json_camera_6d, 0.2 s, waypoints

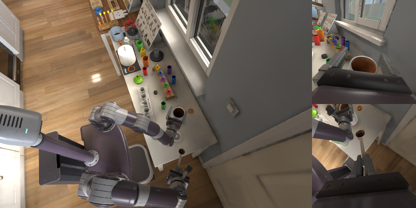R 113 335 850, 14 -10 98, 93 36 -10, 11. L 153 46 1140, 35 -83 43, 93 30 -19, 94. Base. Camera 1228, -5 -43 -90
{"right": {"position": [0.113, 0.335, 0.850], "rotation": [0.348, -0.926, -0.146, 0.926, 0.363, -0.099], "gripper": 0.011}, "left": {"position": [0.153, 0.046, 1.140], "rotation": [-0.033, -0.467, -0.884, 0.935, 0.299, -0.193], "gripper": 0.094}, "base": [0.000, 0.000, 0.000]}

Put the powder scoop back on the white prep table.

{"right": {"position": [0.082, 0.311, 0.876], "rotation": [0.339, -0.930, -0.141, 0.931, 0.354, -0.095], "gripper": 0.000}, "left": {"position": [0.128, 0.004, 1.125], "rotation": [0.042, -0.534, -0.844, 0.908, 0.374, -0.191], "gripper": 0.094}, "base": [0.000, 0.000, 0.000]}
